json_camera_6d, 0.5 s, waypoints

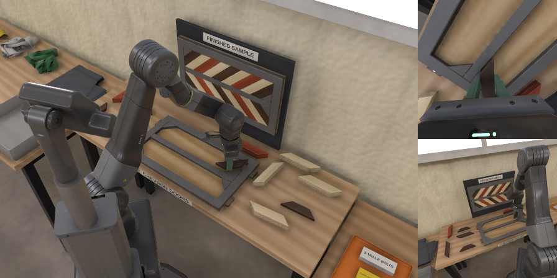R 73 91 1428, 1 71 71, -14 -70 70, 30. Base. Camera 1124, -1 -71 -70
{"arm": {"position": [0.073, 0.091, 1.428], "rotation": [-0.989, 0.106, -0.099, -0.145, -0.697, 0.702], "gripper": 0.030}, "base": [0.000, 0.000, 0.000]}

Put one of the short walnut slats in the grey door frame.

{"arm": {"position": [0.073, 0.094, 1.432], "rotation": [-0.989, 0.109, -0.099, -0.147, -0.697, 0.702], "gripper": 0.020}, "base": [0.000, 0.000, 0.000]}
